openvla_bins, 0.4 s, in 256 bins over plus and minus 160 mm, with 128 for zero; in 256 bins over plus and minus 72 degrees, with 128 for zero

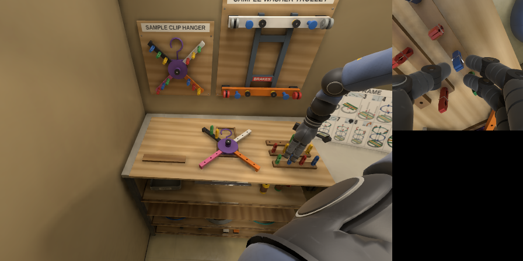R 433 106 824, -7 74 67, -65 48 -60, 19, tips 0 -21 177, 15 20 178, -15 20 178. Base. Head -32 41. Camera 1544, -1 -74 -67

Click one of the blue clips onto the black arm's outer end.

129 136 135 128 128 128 0 128 132 128 128 123 128 128 123 128 128 128 128 128 128
